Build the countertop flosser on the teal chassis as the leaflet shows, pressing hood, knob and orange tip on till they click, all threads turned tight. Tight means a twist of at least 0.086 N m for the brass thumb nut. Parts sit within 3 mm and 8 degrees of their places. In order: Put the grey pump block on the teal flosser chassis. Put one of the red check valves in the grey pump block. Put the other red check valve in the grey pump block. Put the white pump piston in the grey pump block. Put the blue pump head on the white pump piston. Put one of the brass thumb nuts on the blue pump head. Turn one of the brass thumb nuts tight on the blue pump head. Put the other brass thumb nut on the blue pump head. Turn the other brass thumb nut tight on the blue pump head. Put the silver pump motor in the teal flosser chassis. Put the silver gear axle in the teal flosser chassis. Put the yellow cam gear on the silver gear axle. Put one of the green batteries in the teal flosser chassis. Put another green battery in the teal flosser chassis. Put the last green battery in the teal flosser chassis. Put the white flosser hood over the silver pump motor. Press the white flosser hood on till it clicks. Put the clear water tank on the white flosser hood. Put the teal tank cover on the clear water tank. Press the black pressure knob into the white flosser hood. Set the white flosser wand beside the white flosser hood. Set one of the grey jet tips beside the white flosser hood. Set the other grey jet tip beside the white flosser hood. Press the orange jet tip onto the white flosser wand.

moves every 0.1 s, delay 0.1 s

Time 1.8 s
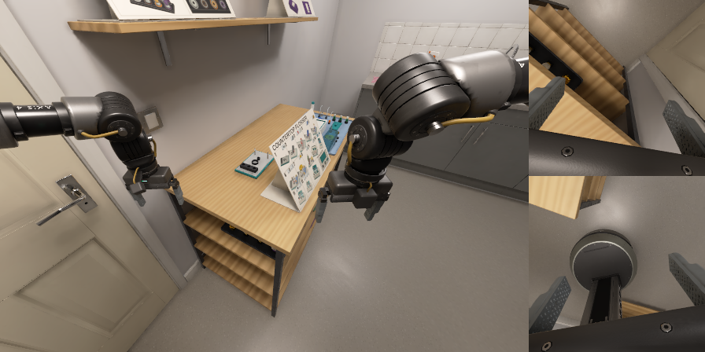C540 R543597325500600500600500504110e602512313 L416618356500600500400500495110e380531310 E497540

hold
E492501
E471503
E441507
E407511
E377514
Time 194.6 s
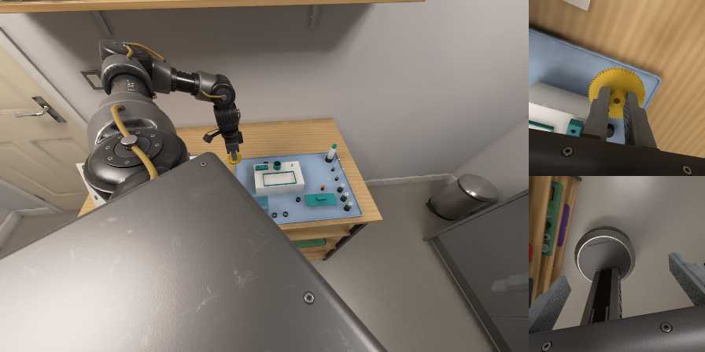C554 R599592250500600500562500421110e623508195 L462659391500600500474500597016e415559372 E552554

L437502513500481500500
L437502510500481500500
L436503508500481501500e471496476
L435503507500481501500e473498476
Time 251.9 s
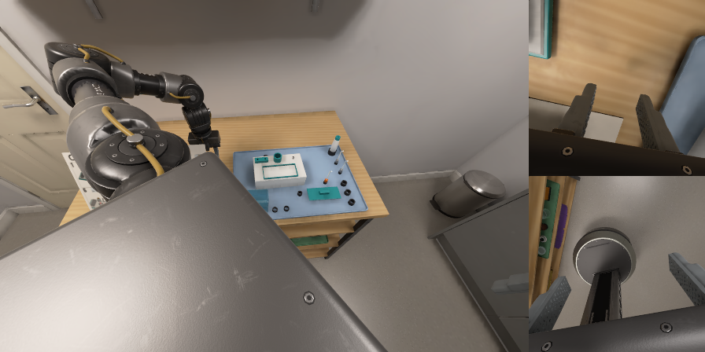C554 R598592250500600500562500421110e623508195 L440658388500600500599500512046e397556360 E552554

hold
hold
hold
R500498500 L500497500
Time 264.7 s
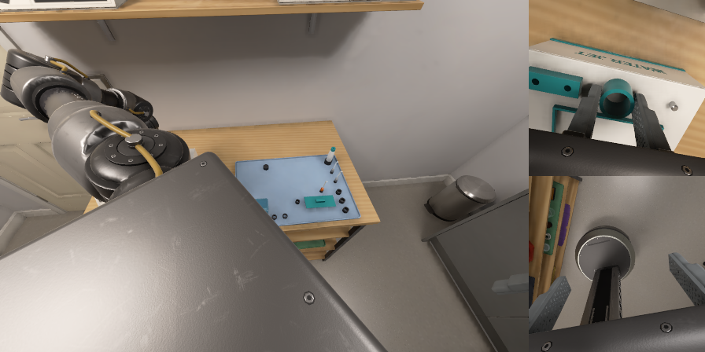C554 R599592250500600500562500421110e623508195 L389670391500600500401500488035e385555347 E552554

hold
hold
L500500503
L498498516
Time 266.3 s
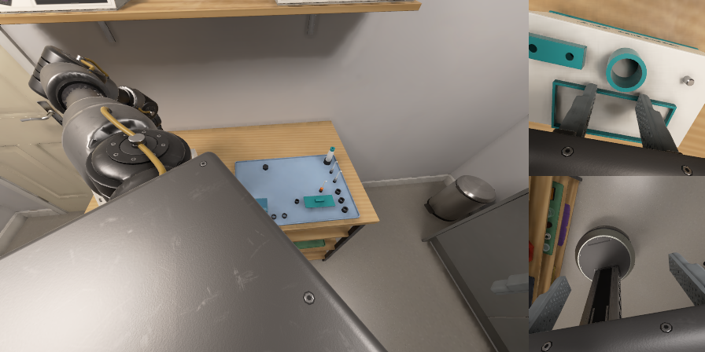C554 R598593250500600500562500421110e622509196 L387671401500600501401500488045e391557356 E552554

L500492496
L503492483
L504495469
L503500473
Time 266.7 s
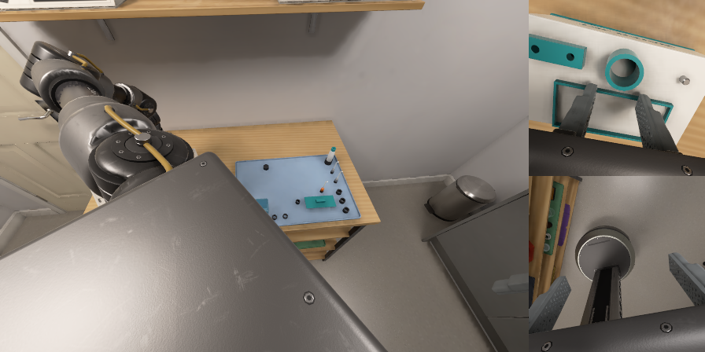C554 R599592250500600500562500421110e623508194 L388669398500600500401500489045e390554353 E552554

hold
L500502498
hold
L500501500499500500479
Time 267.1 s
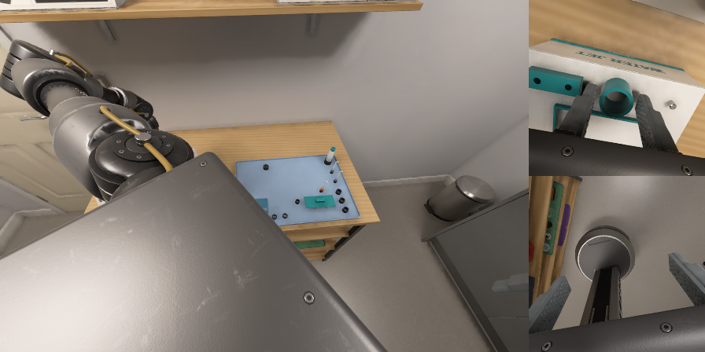C554 R599592250500600500562500421110e623508195 L389669391500600500401500488045e387553350 E552554

hold
L500499499
hold
hold
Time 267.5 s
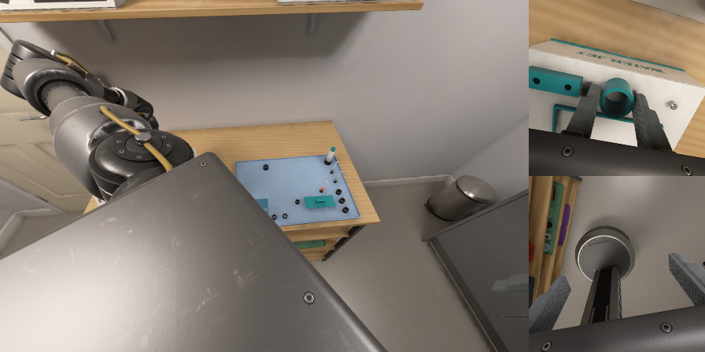C554 R599592250500600500562500421110e623508195 L389670391500600500401500488035e387553350 E552554

hold
L500498500
L500497500
L500496500
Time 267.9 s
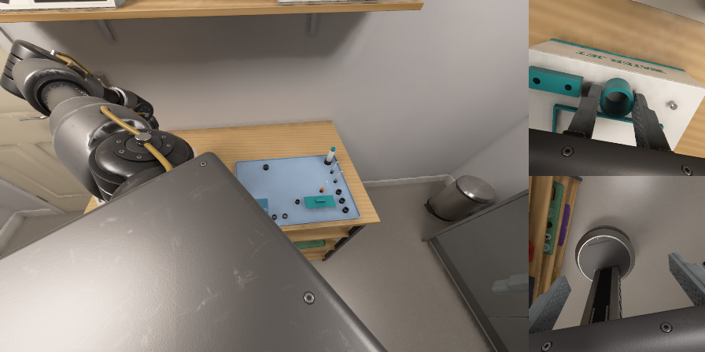C554 R599592250500600500562500421110e623508195 L389670391500600500401500488035e387553350 E552554

hold
hold
L500496499
hold
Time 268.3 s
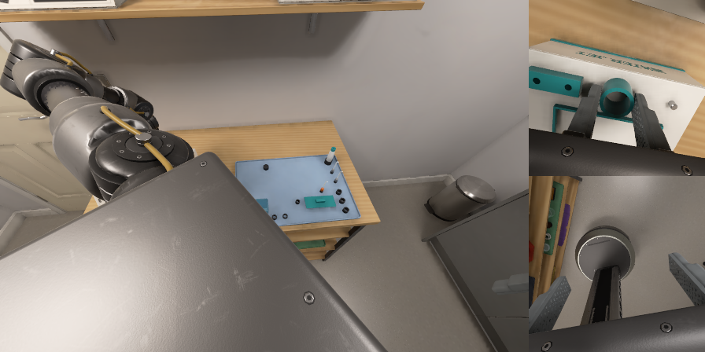C554 R599592250500600500562500421110e623508195 L389670391500600499401500488035e387552349 E552554

L500496499501500500511
hold
hold
hold
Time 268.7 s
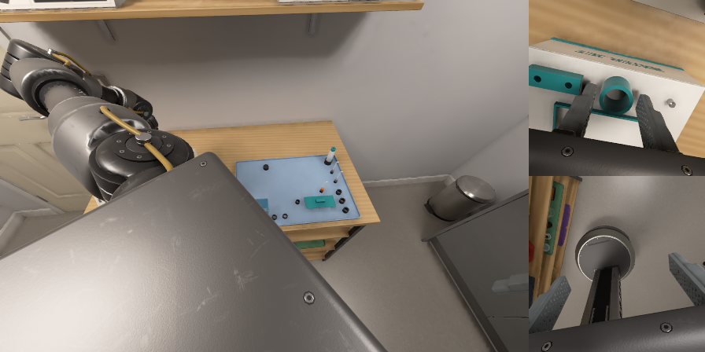C554 R599592250500600500562500421110e623508195 L389669391500600500401500488046e387552349 E552554

L500499501
L500490501
L501480501
L506471499500501500500
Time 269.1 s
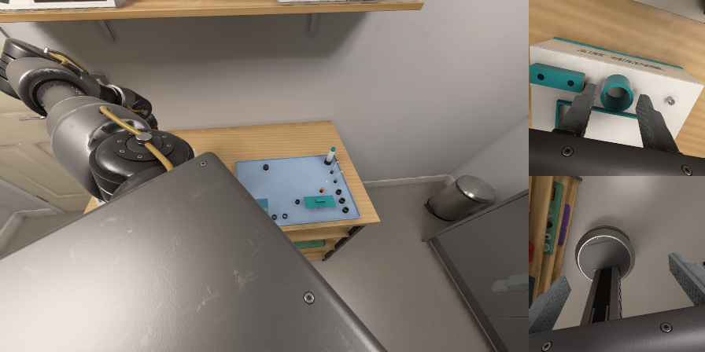C554 R599592250500600500562500421110e623508195 L389666391500600500401500489046e386552348 E552554

L512468499500502500521
L524471500500506500500
L534478502500509500500
L547486503500515500500
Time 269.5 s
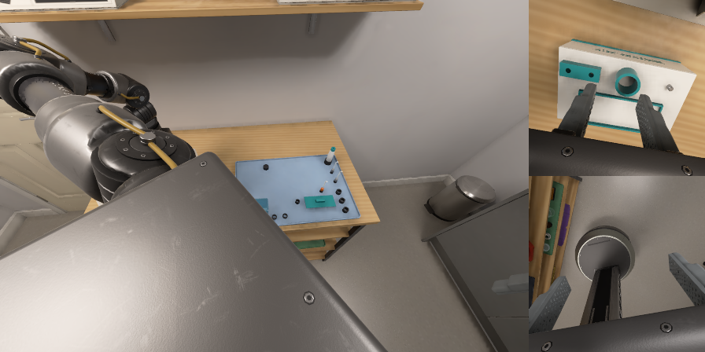C554 R599592250500600500562500421110e623508196 L395655392500600500400500493053e383547345 E552554

L553492504499518500500
L558496503499521500500e514509519
L560498503500522500500
L560499503500522500500
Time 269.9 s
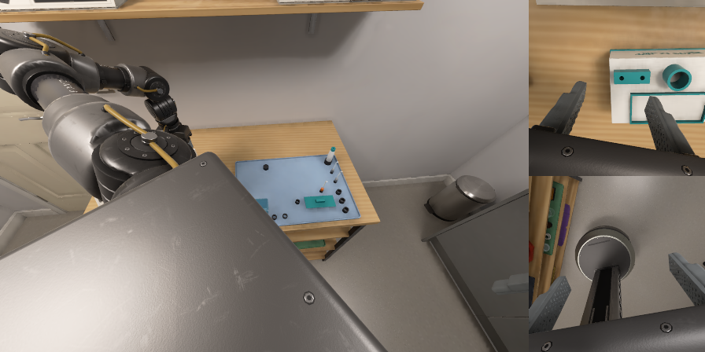C554 R599592250500600500562500421110e623508195 L415652392500600500401500517067e387547349 E552554

L560500502500522500500
L559500501500522500500
L558500500500521500500
L557499497500521500500
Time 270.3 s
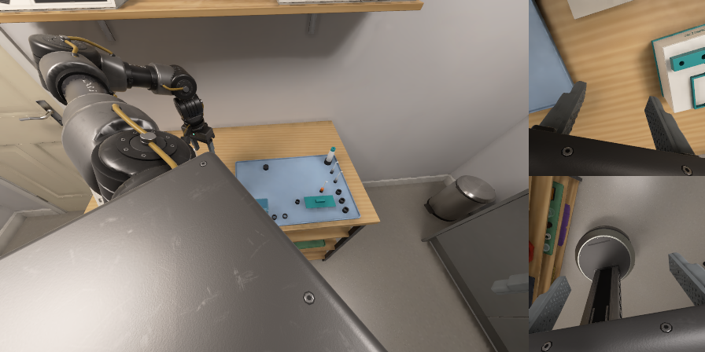C554 R599592250500600500562500421110e623508195 L437652393500600500410500544067e395552358 E552554

L555499494500520500500
L551499490500519500500
L547499486499518500500
L543499482500517500500
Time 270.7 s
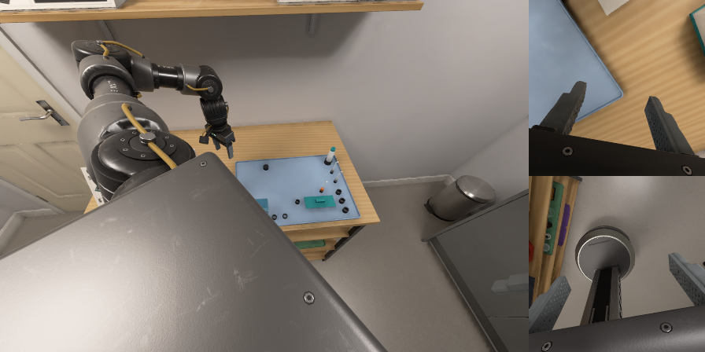C554 R599592250500600500562500421110e623508195 L457652391500600500425500566067e406557367 E552554

L539499477500517500500
L533499473500516500500
L529499469500515500500
L523499464500516500500
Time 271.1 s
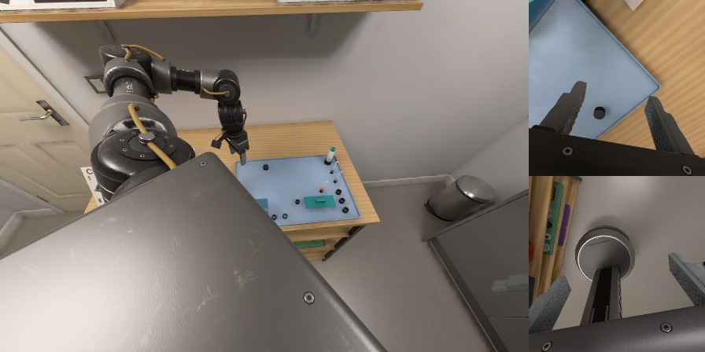C554 R599592250500600500562500421110e623508195 L471652382500600500441500581067e415561372 E552554

L519499459499516500500
L514499453499518500500e516505507
L512500447499520500500e520504509
L510501445500521500500e526507510
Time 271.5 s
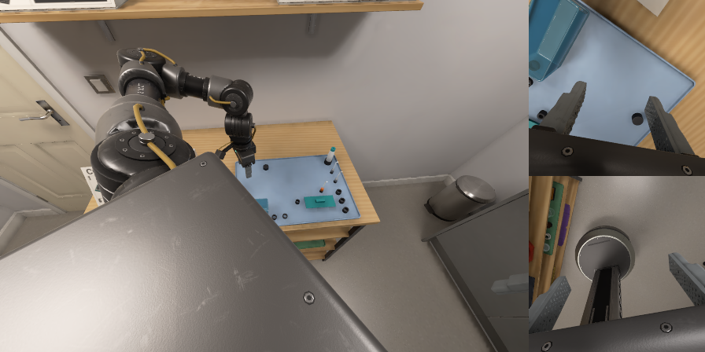C554 R599592250500600500562500421110e623508195 L478651366500600500460500592067e422563375 E552554

L509504446500520500500e534506512
L508510452499518500500e537506512
L506516460499515500500e541506510
L504523470499511500500e535509507
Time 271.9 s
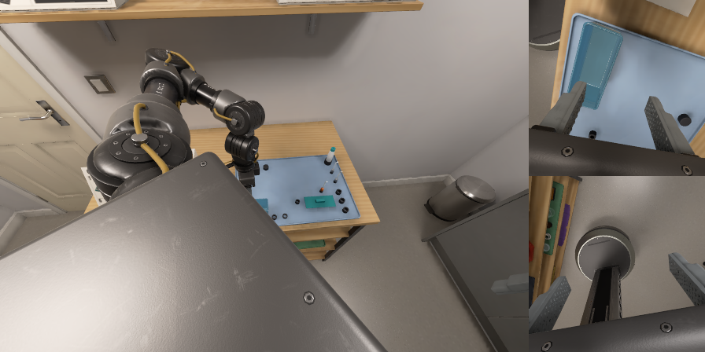C554 R599592250500600500562500421110e623508195 L481654347500600500485500599067e434566380 E552554

L503528479500508500500e528513505
L501528488
L500523495
L500512499
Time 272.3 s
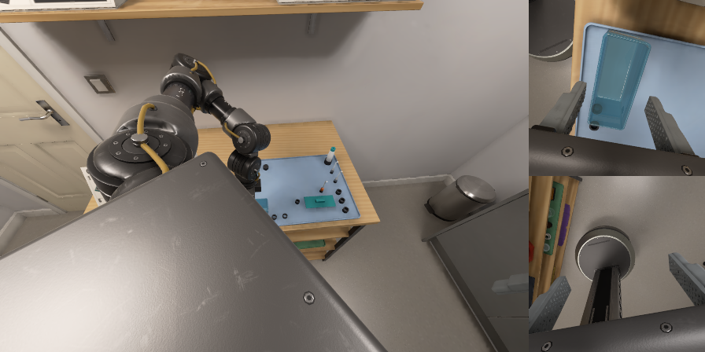C554 R598592250500600500562500421110e623508195 L482664339500600500494500600067e445570381 E552554

L500505500
hold
hold
hold
L500505500
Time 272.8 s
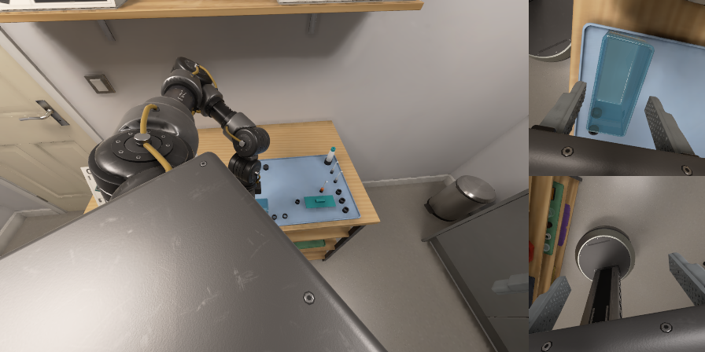C554 R599592250500600500562500421110e623508195 L482666339500600500494500600067e445572381 E552554

L499512500
L499520500
L500524500
L500520500
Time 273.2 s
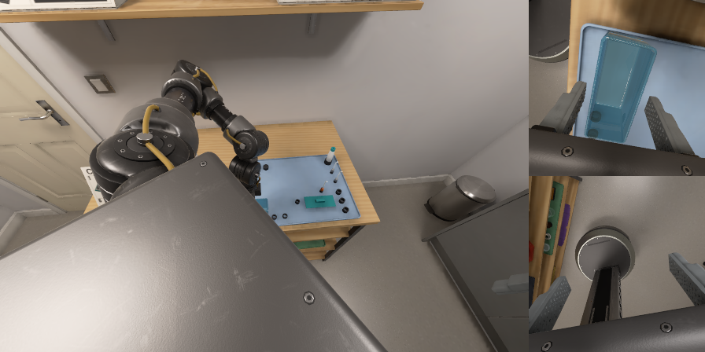C554 R599592250500600500562500421110e623508195 L482670339500600500494500600067e445575380 E552554

L500514500
L500506500
hold
hold
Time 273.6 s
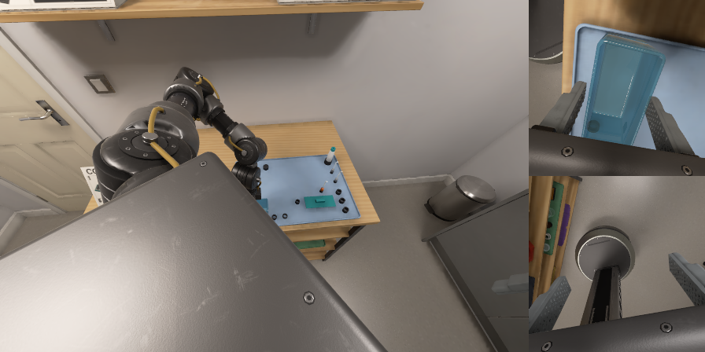C554 R599592250500600500562500421110e623508195 L482676339500600500494500600067e445578380 E552554

L500500500500500500483
hold
hold
hold
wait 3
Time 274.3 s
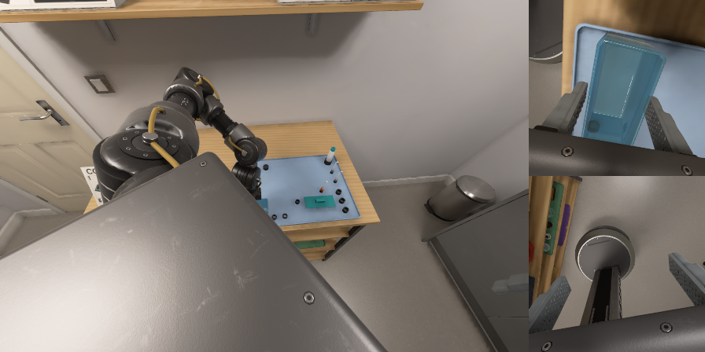C554 R599592250500600500562500421110e623508195 L482676339500600500494500600057e445578380 E552554

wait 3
L500490500500500500490
L500478500
L499465503
L498459506
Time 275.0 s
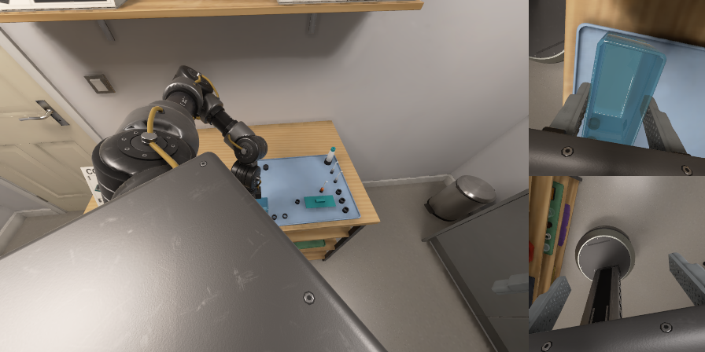C554 R599592250500600500562500421110e623508195 L482673339500600500494500600055e445576380 E552554

L497459514
L495463521
L493470529
L491474536
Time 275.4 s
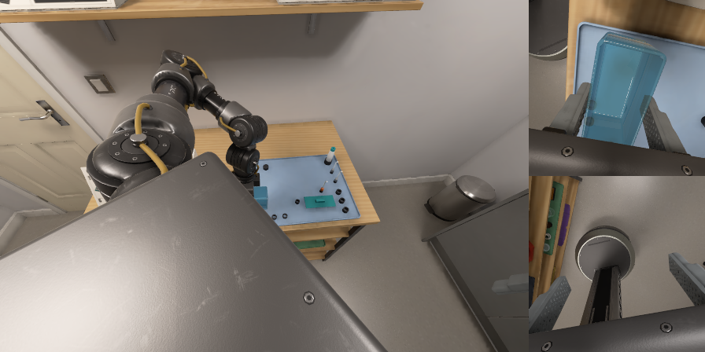C554 R598592250500600500562500421110e623508195 L481658344500600500494500600055e439567381 E552554

L490480544500499500500
L489484552
L487487557
L486488558
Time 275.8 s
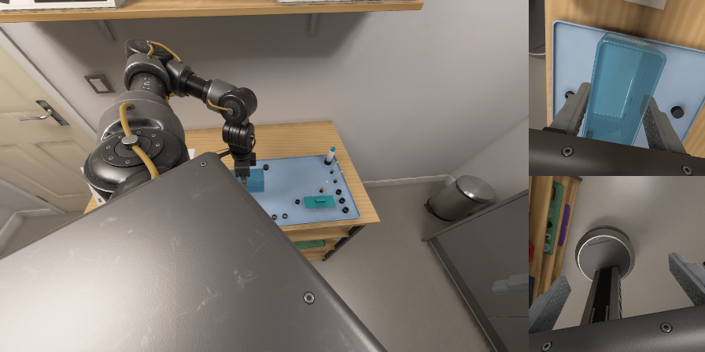C554 R599592250500600500562500421110e623508195 L478649359500600500494500600055e425560377 E552554

L486489553501499500500
L484490549
L482490543
L478491540
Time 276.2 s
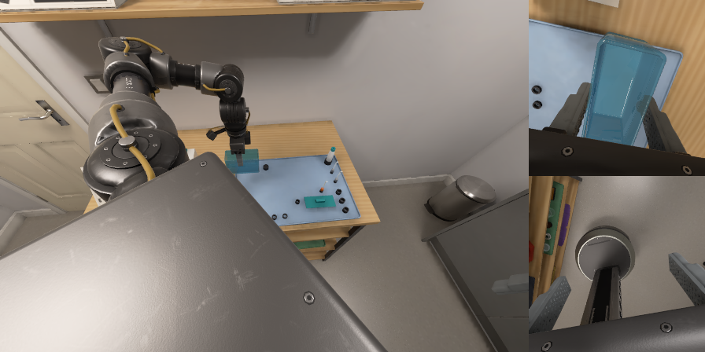C554 R599592250500600500562500421110e623508195 L473645380500600499493501600055e416557373 E552554

L474492537501499500500
L470493534
L467493529
L465494525
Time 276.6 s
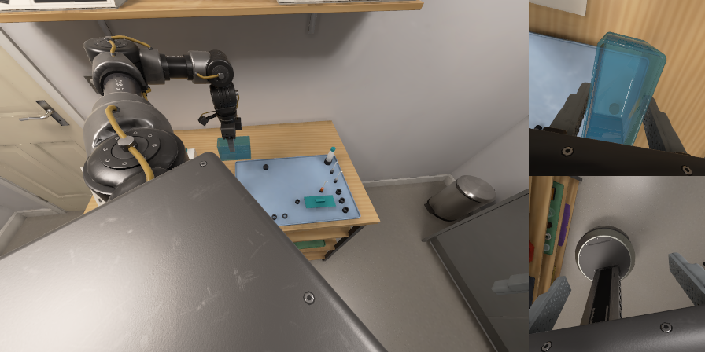C554 R599592250500600500562500421110e623508195 L463642394500600500492500600055e411556370 E552554

L460495521500499500500
L456496518
L453496514
Re500500500 L449497511e478502482
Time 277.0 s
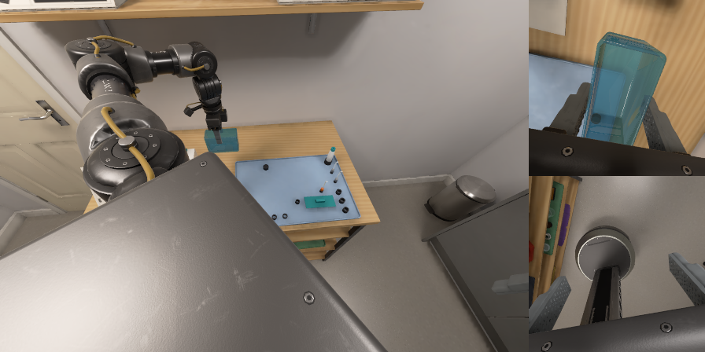C554 R599592250500600500562500421110e623508195 L449641403500600499491501600055e404556366 E552554

L446498507e476501481
Re500500500 L443499504501499500500e477496479
Re500500500 L440500501e478487479
L438499500500498501500e481482481
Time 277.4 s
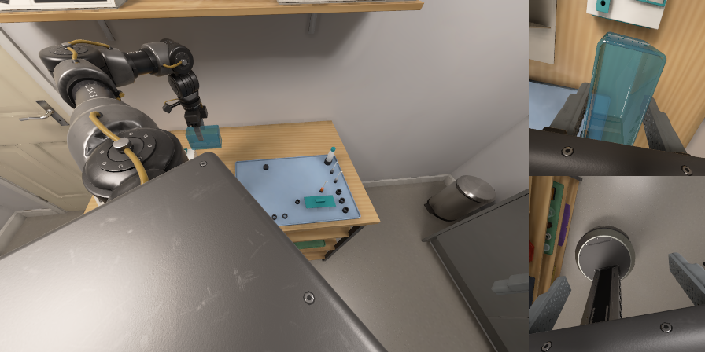C554 R599592250500600500562500421110e623508195 L429640406501600500491500600055e396555359 E552554

L437499500e484479483
L438499500e488483486
L441503500
L446507500
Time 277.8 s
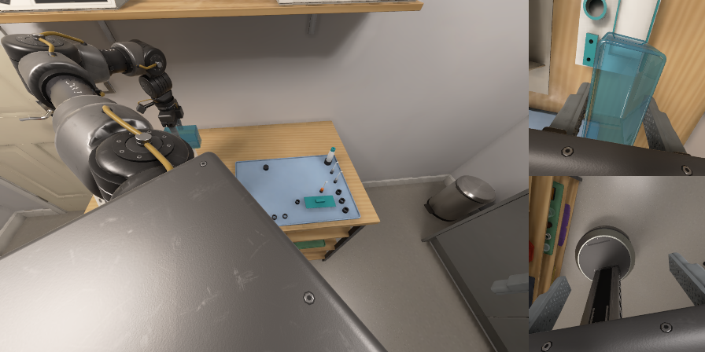C554 R599592250500600500562500421110e623509195 L405640407500600499489501599055e390549353 E552554

L456514500
L467518500
L482520500
L491517500501499500500
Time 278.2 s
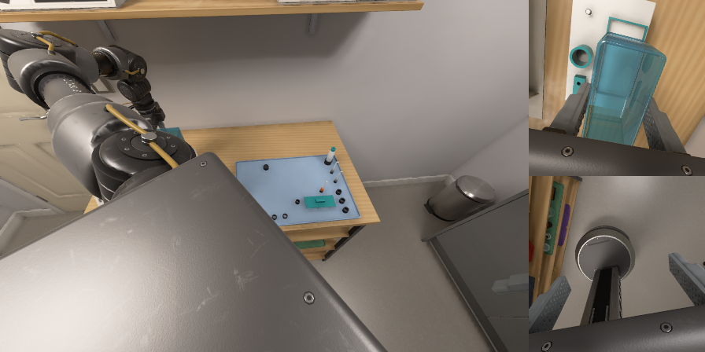C554 R599592250500600500562500421110e623508195 L388645407500600499489501599055e389548352 E552554

L498511499
L500504499
hold
hold
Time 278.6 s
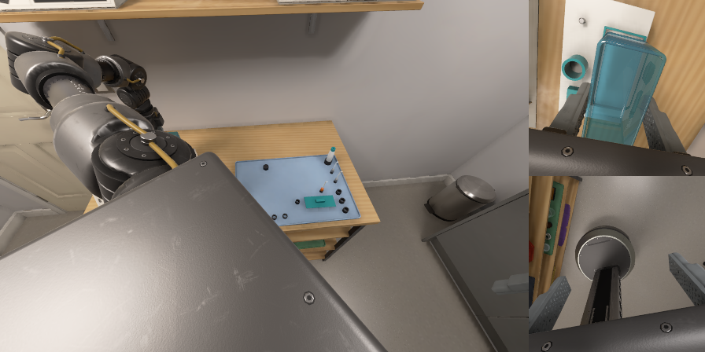C554 R599592250500600500562500421110e623508195 L385650407500600500488500599055e389550352 E552554

hold
L500508499
L500515499
L500518500
